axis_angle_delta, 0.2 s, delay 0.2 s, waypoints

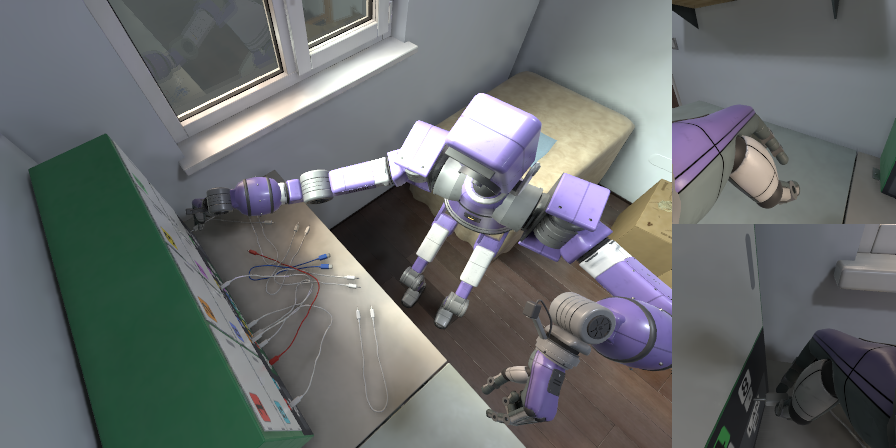R 555 -751 118, 48 -18 -86, -41 -91 -3, 1, tips 9 35 124, 16 56 126, 7 45 63, -10 43 57. L 540 202 302, 43 -44 -79, -85 -50 -19, 13, tips 15 -27 124, 15 -67 125, 6 -44 74, -10 -40 66. Base. Camera 717 36 1006, -40 -37 -84, -59 81 -7

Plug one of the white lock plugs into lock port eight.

right position: 0.4 -0.2 0.0; rotation: -0.39 -0.28 0.88 0.2; gripper: 0.0; thumb: 0.3 1.1 -0.3; index: 0.2 -1.1 -0.4; middle: 0.0 0.0 0.0; ring: 0.0 0.0 0.0
left position: 0.0 0.0 0.0; rotation: -0.98 -0.20 0.03 0.4; gripper: 1.3; thumb: 0.0 0.1 0.0; index: 0.0 0.0 0.0; middle: 0.0 0.0 -0.1; ring: 0.0 -0.1 0.0
base: 0.0 0.0 0.0
